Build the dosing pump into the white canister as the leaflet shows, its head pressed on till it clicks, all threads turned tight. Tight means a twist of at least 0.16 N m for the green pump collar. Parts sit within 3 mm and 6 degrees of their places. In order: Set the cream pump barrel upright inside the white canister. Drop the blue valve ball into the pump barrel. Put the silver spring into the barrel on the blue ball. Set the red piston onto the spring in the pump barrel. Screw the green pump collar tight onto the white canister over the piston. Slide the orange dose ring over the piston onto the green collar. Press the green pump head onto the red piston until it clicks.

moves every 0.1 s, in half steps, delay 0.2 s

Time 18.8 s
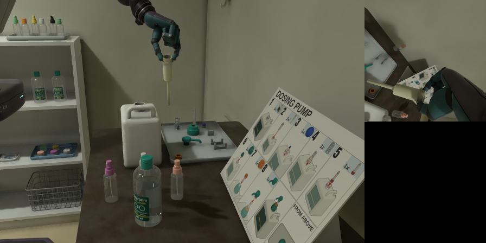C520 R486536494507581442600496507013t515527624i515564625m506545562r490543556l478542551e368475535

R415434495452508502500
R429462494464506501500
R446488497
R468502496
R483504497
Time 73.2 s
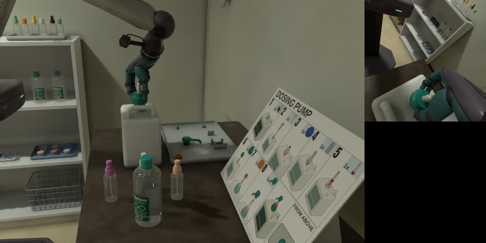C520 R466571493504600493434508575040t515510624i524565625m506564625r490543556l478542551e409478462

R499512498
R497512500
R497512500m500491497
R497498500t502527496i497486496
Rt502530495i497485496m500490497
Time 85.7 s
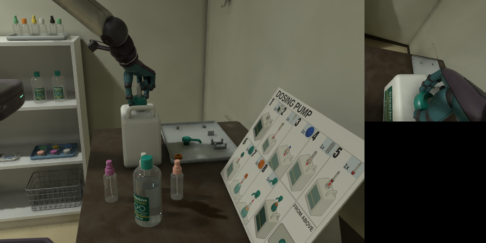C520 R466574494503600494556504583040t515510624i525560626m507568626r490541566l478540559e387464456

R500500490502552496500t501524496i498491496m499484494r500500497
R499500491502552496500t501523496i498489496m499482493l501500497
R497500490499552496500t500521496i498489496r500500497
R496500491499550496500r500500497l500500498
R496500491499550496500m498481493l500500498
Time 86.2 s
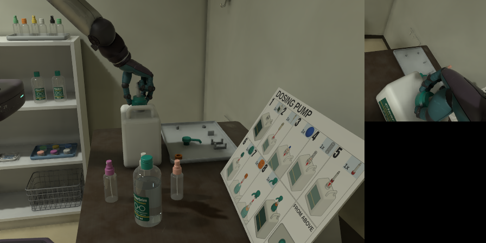C520 R466574495503600494582501557033t516517624i524560625m507569626r490541563l479540556e383460464

R495502489499550496500r500500497l500500498
R495502489499550496500
R495502489500550497500r500500497l500501498
R495504489500550497500
R493504490500550497500
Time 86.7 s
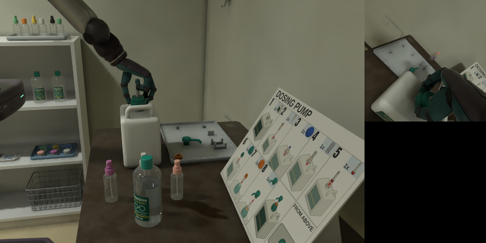C520 R467574494503600494596498527033t516517624i524560625m507569627r490541560l479540553e381457479

R493504490499548496500t498519497r500501497l500501498e481512622
R493504490499548496500e479520626
R493504490499546496500
R491504491498546497500
R491506491499554498500e473556655
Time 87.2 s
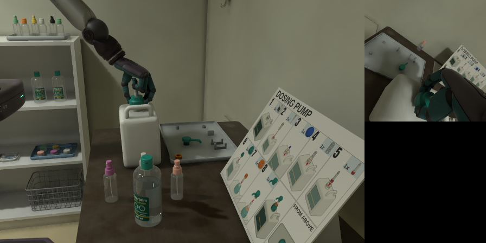C520 R467574494504600495600496495033t516517624i524560625m507569627r490542557l478542551e377459502

R491506491500572497500e467588684
R491506494501588494500e464616693
R491506494500604493500t500521496i498490497m499483494r500501499e465652698
R490506497500618493500e475682685
R489506498500628493500
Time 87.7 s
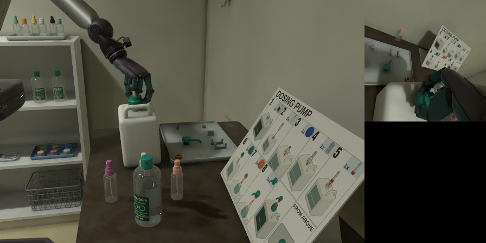C520 R467573493503600496585495448033t516517624i524560625m507569626r490543557l478542551e372475534

R488508501501638492500
R488508504501644492500t501518497i497488496m498480493
R487510507504650492500i497487495m498478492
R487510509504650492500
R487510512505650494500t501516496i497487495m499478492
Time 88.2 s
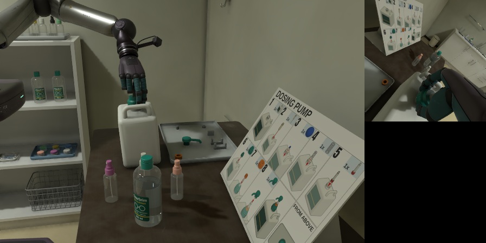C520 R467573491505600494509494401032t516521624i524563626m507573628r490543556l478542551e379507554

R488506511504634495500e611552455
R494506512505590497500
R497506512504548499500
hold
hold
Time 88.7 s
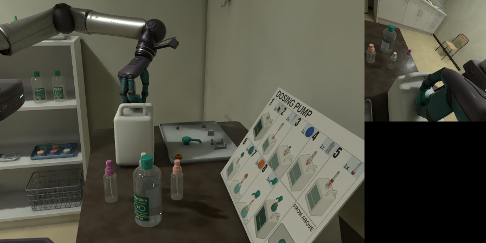C520 R466574491504600492436496423032t516521624i524563625m508573627r490543556l478542551e396517548

hold
hold
R498500501500500500500
hold
hold
R499498506
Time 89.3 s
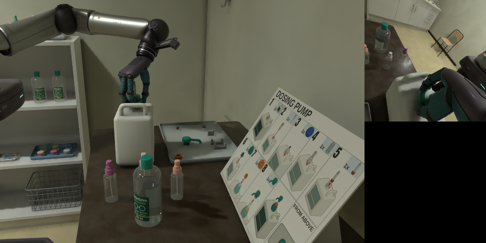C520 R466574490503600492434496425032t516521624i524563625m508572627r490543556l478542551e398517547

hold
hold
R497498500500500500500
hold
hold
hold
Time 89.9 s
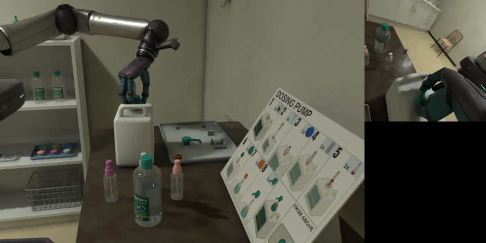C520 R466574489502600492434495425032t516520624i524562625m507572627r490543556l478542551e398517547

hold
R498500518502496499500t500514497i499490497m499484495
R500502527503492498500t500506499i499496499m499494498
R501502529503484498500t500499500i500501500m500501500
R500504524503472500500t499496500i499502500m500502500
R500504517501440502500t499493500i499501499m500501499
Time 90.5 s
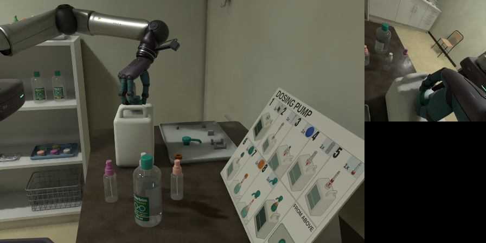C520 R466574490503600492435496424034t518521624i525565626m507574627r490543556l478542551e397517548

R499502513499404506500t499490500i498511498m499505498r500500503l500499501
R501500509497378507500t499496501i497511498m499503498r500498506l501498505e393460543
R501498504496366508500t499499501i498509498m499501498r500499503l500499504e388446533
R500496500493362507500i499503499m499498498r500498505l500499503
R499496498492360506500i500499501m499498499l500500502
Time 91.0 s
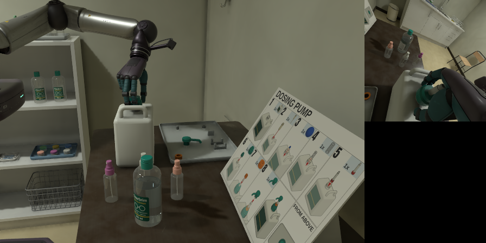C520 R466575493503600495483495402056t516512624i524582625m507584626r490542561l479540554e382511555

R497496500492362506500t499500500i500497501m500498500r500498503
R497496500492364506500r500500502l500500502
R497498500493372505500m500499501r500500502
R497498500493380505500l500500502
R498496504495394503500
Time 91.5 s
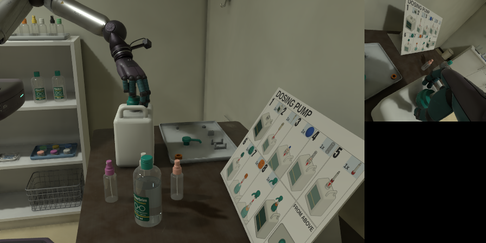C520 R466575493502600494570495429053t515513625i523581625m506581625r490540565l478540557e371483542

R499490506496414501500l501500501
R500488503499434498500l501500501
R501490502499446498500t498502500
R500490500500450500500t497503499
R502492499500452500500
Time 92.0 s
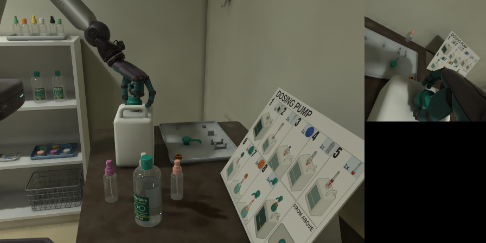C520 R466576493502600493599497484055t517511625i523581625m506581625r490540566l479539559e377461508

R502492499500454500500t497504499
R503490498500454500500e513490380
R502490499498454501500t496505500e510496384
R503490498498452501500t496506500e510502387
R503490498500452500500e511506391
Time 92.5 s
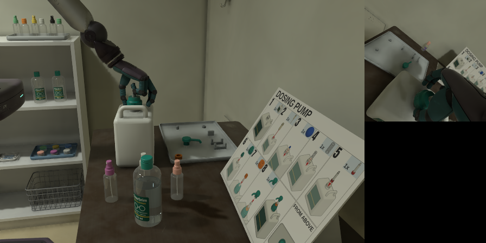C520 R466576493503600493599498515056t517510624i523581625m506581625r490540566l479540559e381457484

R505490497500452500500t496507500e512510403
R504490499500448500500t496509500e512514410
R504490499500426503500e519524400
R504492499498400504500t496510499
R506492498496380505500t496511499
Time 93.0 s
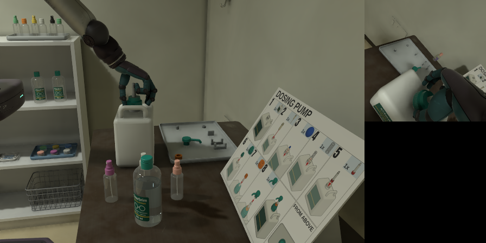C520 R465575494503600493588501547057t516509625i523581625m506581625r490540566l479540559e383459465

R506490498497368507500t495512499
R504492499497362507500t496514499
R503492500497360507500t497514498
R498496501496360508500t499514498
R496496501494360509500t501511499
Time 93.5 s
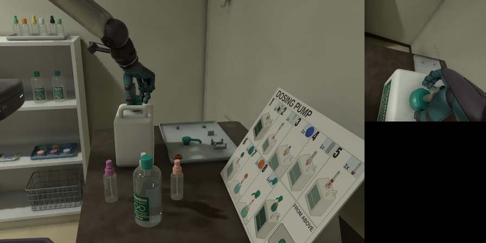C520 R466575493504600493525506597055t512511625i523581625m506581625r490540566l479540559e395471448

R496498501494360509500t502509499
R496498498493360510500t503506499
R497498500493360510500t502504500
R497498500493364510500t502501500
R499500498494398509500t501499501
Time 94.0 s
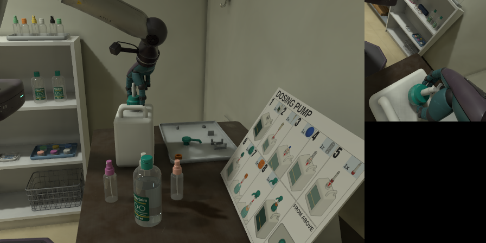C520 R466575493505600494434508575046t513520623i523581625m506581625r490540566l479540559e412485450

R499498498t501494501
Rt500493501
Rt500494500
Ri501498500
R499500498500498500500
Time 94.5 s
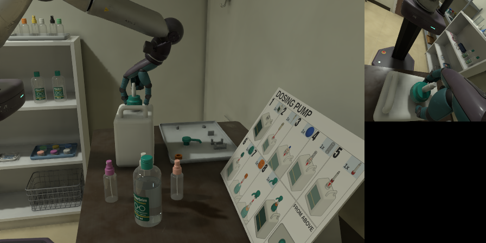C520 R466574493504600494405505531051t515515625i523582625m506581625r490540566l479540559e418490456

hold
Ri500497500
Rt501505500i500499500m500495500
R500498497500502500500
R500498497499506498500t500505500i499500500m500495500
R500498497500508497500t500504500i500499500m500495500
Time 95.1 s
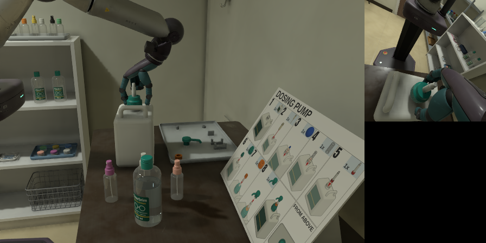C520 R466575493503600493405505530048t515516624i524582625m506577625r490540566l479540559e418491456

R500498497500512497500t500503500i500499500m501500500
R500500497502524499500t500503500i501500500
R500500497502542499500t500503500i500499500
R500500500504572495500t500503500i499500500
R498498501504602492500t500503500
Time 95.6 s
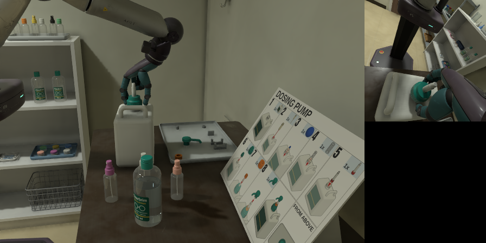C520 R466575493504600493409506542044t515521624i524584625m507578626r490540566l479540559e417490454

R499496498506624491500t500503500e431440459
R499496498507636493500t500503500
R499498498507640493500t501503499i500498500m499497499
R497498500507642493500t503512497i500493499m499493498r500500497l500500498
R496498498506642491500t505521494i500489499m499490497
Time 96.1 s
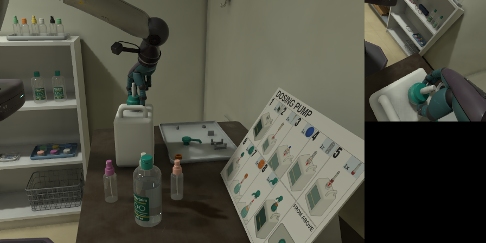C520 R467575493504600493467508594043t512522624i523583625m507576625r490540566l479540559e404479447

R493498500506640491500t507524493i500490499m500491497r500500497l500500497
R491498501507616493500t509524493i499492499m500492498r500500497
R489498505505588494500t510522494i499494499m500494499r500500497l501501498
R490500507504566495500t510518496i500495500m500495500r500500497l501501498
R492500506502554496500i500495500m500495500r500500497l500501498
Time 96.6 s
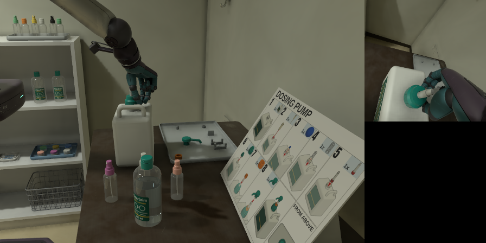C520 R468575492504600493551504586008t509542618i522569624m506562622r490540561l479540556e389466451

R489502505502548496500t507505500i500495499m500495500l500500498
R489502505503546498500t506502501i500496499m500495499r500501497l500500498
R489504508502538499500t506495504i500501501m500498501l500501498
R490504510502530499500t505488506i501506502m500502502r500501497l500501498
R488504511499524498500t505489505i501505501m500501501r499501499
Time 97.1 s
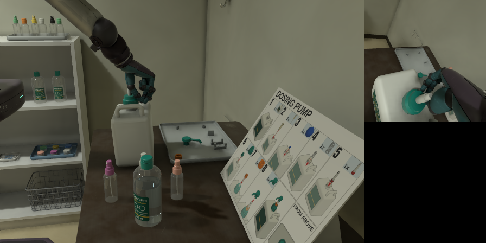C520 R468574491504600494577501563000t510550618i523563623m506560623r490541557l479541552e385462458

R488506511499522498500t506495503i501500500m500499500r499501501l500499501
R487508509499520498500t508506499i500494499m500494498r500501503l500499502
R488508511499518498500t509514495i499490498m500490496r500501501
R488508511499518498500t509513495i499491498r500501499l500501499
R488508514499518498500t507505499i499497500m500494498r500501497
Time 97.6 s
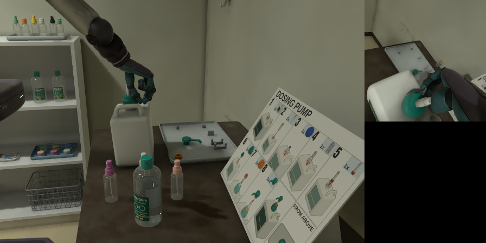C520 R468574491504600494586500551000t509549620i523562624m506559624r490542558l478541553e383460463

R487508512499520498500t506496503i500505502m500497500l500501498
R487508512499520498500t506491503i501507502m499499500
R488510514499520498500t506493503m499498500r500500501l501500501
R488510514496518498500i501501500r500499503l501499502
R487510509496518498500t506502500i500496499m500495498r500499504l501499503
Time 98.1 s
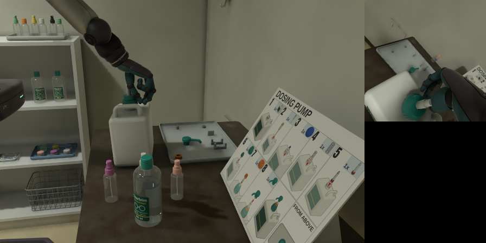C520 R468574492503600495592499539000t509547620i523564625m506559625r490543556l478542551e382458469

R487510509499518498500t507511496i499492498m500490496r500499502
R489508508499522498500t507514494i499491497m500489494r499500499l500500499
R491508504500530497500t505504499i499499500m500493497r499501497
R491506504499536496500t503493502i500505501m499497499l500501498
R491506504499540496500t503491503i500506502m499498500
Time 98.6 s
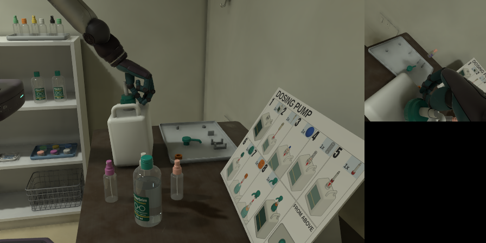C520 R467574492503600494597499525000t512552620i523557623m507559625r490542558l478541552e381457479

R491506504499542496500r500500501l501500501
R490506503499544496500r500499502l501499502e483518623
R490508503499546496500r500499503e480526627
R488508501499552496500t502499500i500496499m500494497l500499502e476542645
R490508500499560496500t502507497i499492497m500490495l500500501
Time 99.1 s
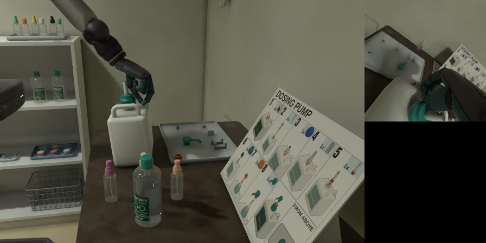C520 R468574493503600494600496496000t515551620i523563625m506559626r490542559l479541553e378459501

R492506499501566494500t501507497i499492497m500490495r500501498l500501498
R492502499501566494500t499497501i500497499m500496498e466590662
R493500497501550494500t497487505i500501501m500502501r500501497
Rt497489504i500499500m500501500r500500499
Rt498499500i499494498m499496498r500500501l501500501
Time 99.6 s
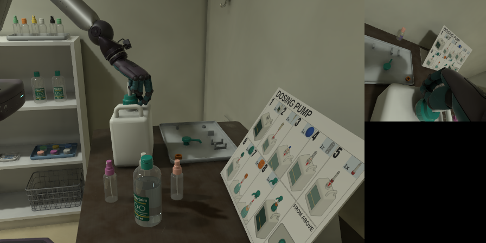C520 R467575493503600494589495456000t518555618i524564625m506555624r490543557l478542552e373472531

R490502497499504498500t499508496i498489496m499491495r500500501l501500500
Rm499492496r500500499
Rl500500499
hold
Rr500501499
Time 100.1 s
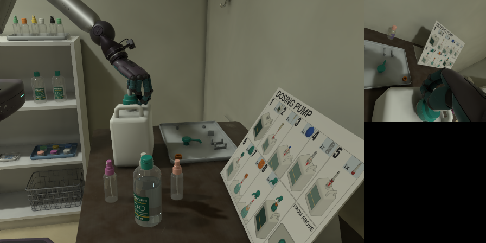C520 R467575493505600494587493451000t518556618i523562625m505554624r490543557l479541552e372475534

R493502497500514500500
R493502497500532500500
R492502499502546499500
R492502499502552499500
R491502501502556496500
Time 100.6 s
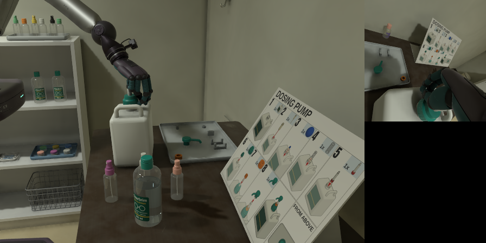C520 R467575492504600494580493440000t518556618i523562625m505554624r490544556l478541551e371481541

R491502501500556497500
R492504503500558497500t500506497r500499499l500500499
R492504503500558497500
R492504506500546497500
R493504507499530498500
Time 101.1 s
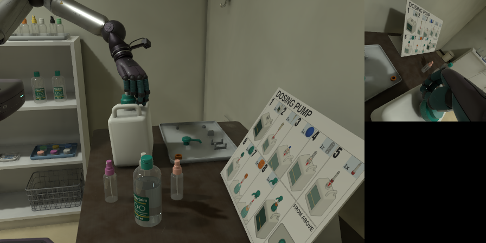C520 R467574491504600494551493414000t517556618i523562624m505552623r490544556l478542551e372497552

hold
R493506507
Rt500503499i499493498m500496499r500500499l500500499
Rt499495502i500498499m501500500r500501498l500501498
R497498500500500500500t498488505i501502501m501504502r500500498l500501499
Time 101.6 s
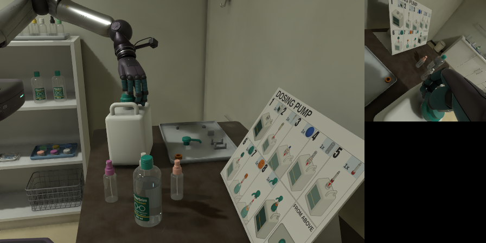C520 R467574491503600495541494409000t517555618i523562624m505552623r490544556l478542550e373501554

Rt498489504r500498500l501499501
Rm500503501r500498502l501498503
Ri500499500r500497503l501498503
Rr500498503l501499503
R495502506t500504498i499497499m500498499l501499502
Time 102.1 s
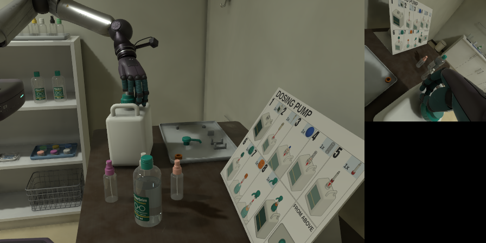C520 R467574491503600496541495409000t516544623i524564625m506556624r490543558l478541552e374500553

Rt501514495i499493497m500494497
Rt502519492i498490497m500491496r500499498l501500499
Rt502515494i499493498r500500498l500501498
Rt500505498i500498500m499496499
Rt499496501i500502500m499500500r500501498l500501498
